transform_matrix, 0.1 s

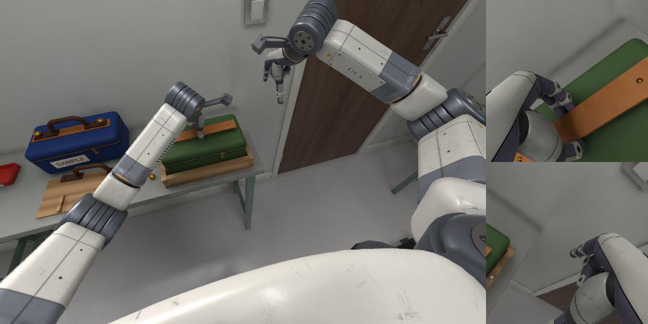R 598 -266 284, 0 0 -100, 100 0 0, 72, tips 15 -12 123, 16 105 124, 6 44 74, -10 40 66, -22 39 60. L 632 -27 147, 0 -1 -100, -100 1 0, 36, tips 15 -20 124, 24 -71 126, 6 -70 125, -10 -43 55, -22 -42 51. Base. Camera 120 -22 632, 56 -18 -81, -30 -95 0
right matrix: 0.005 1.000 -0.001 0.598 1.000 -0.005 -0.001 -0.266 -0.001 -0.001 -1.000 0.284; gripper: 0.072; thumb: 0.015 -0.012 0.123; index: 0.016 0.105 0.124; middle: 0.006 0.044 0.074; ring: -0.010 0.040 0.066; little: -0.022 0.039 0.060
left matrix: -0.014 -1.000 0.000 0.632 -1.000 0.014 -0.006 -0.027 0.006 0.000 -1.000 0.147; gripper: 0.036; thumb: 0.015 -0.020 0.124; index: 0.024 -0.071 0.126; middle: 0.006 -0.070 0.125; ring: -0.010 -0.043 0.055; little: -0.022 -0.042 0.051
base: 0.000 0.000 0.000

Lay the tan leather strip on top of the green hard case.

right index: 0.016 0.106 0.124; little: -0.021 0.039 0.059
left matrix: -0.013 -1.000 0.000 0.632 -1.000 0.013 -0.006 -0.027 0.006 0.000 -1.000 0.146; gripper: 0.021; thumb: 0.016 -0.031 0.122; index: 0.023 -0.065 0.124; middle: 0.006 -0.065 0.123; ring: -0.011 -0.042 0.056; little: -0.022 -0.042 0.050
